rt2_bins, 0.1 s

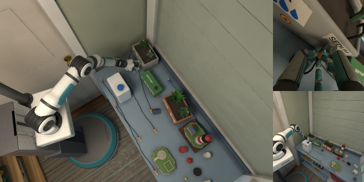R 712 352 45, 69 -2 -72, -8 -100 -4, 10, tips 0 -12 145, 19 -6 144, 8 11 146, -8 11 145, -12 -4 145. Base. Camera 529 -333 1474, 7 32 -95, 95 -32 -4

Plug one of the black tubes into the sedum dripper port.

0 128 128 128 128 128 128 255 128 128 128 128 128 128 128 128 128 128 128 128 128 128 128 128 128 128
